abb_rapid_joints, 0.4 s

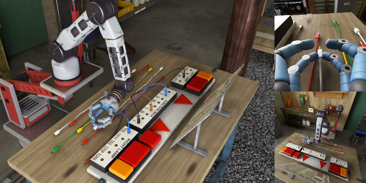R joints 1 41 126 90 -72 79, 744 -248 894, 4 -95 -30, -100 -3 -3, 20, tips 18 -18 131, 18 18 131, -18 11 145, -18 -12 144. Torso joints 353. Base. Camera 1449 -960 1807, -45 67 -60, 83 56 1
MoveAbsJ [1.1,41.2,126.0,90.3,-72.4,78.6], vmax, fine, tool0;
g_MoveTo 19.6;
Set_thumb [18.4,-17.8,130.7];
Set_index [18.4,17.8,130.6];
Set_middle [-18.4,10.6,144.6];
Set_ring [-18.4,-11.7,144.1];
Set_torso [353.2];
Set_base [0.0,0.0,0.0];

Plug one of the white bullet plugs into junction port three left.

MoveAbsJ [7.3,20.2,137.3,75.8,-50.7,86.3], vmax, fine, tool0;
g_MoveTo 19.3;
Set_index [18.4,17.9,130.7];
Set_middle [-18.4,-8.0,134.8];
Set_ring [-18.4,7.0,134.5];
Set_base [0.0,-0.1,0.0];
